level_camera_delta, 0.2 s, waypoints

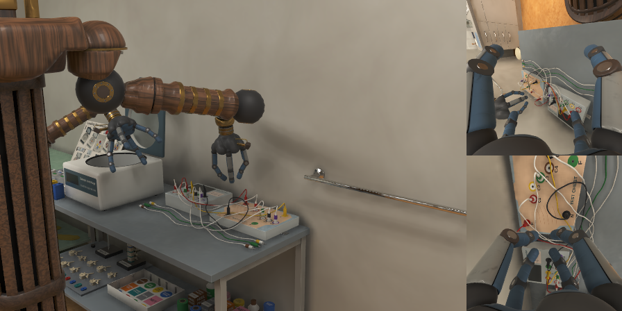R -15 568 1965, 10 99 9, -100 10 -2, 38, tips 0 -29 182, 31 0 183, 0 28 182, -31 0 183. L -401 477 1975, 52 71 -48, -85 50 -17, 195, tips 0 110 179, 111 0 178, 0 -109 179, -109 0 178. Base. Camera 755, 0 24 97, 100 1 0

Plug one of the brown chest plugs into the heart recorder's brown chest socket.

R500500500500500500625t500435501i595500488m500573500r405500489 L500500500500500500500t500500500i500500500m500500500r499500501 B500500500
